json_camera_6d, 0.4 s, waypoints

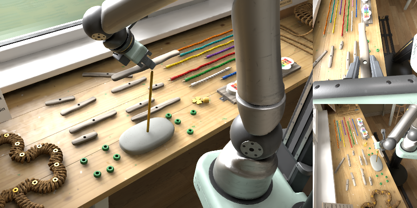R -25 -118 991, 47 30 83, 64 54 -55, 24. Base. Camera 1617, 7 -76 -65
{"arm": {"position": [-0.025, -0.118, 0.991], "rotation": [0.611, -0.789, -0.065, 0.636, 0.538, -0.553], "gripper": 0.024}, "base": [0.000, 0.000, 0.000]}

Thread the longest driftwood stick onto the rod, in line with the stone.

{"arm": {"position": [-0.013, -0.107, 0.991], "rotation": [0.610, -0.790, -0.065, 0.635, 0.536, -0.557], "gripper": 0.000}, "base": [0.000, 0.000, 0.000]}
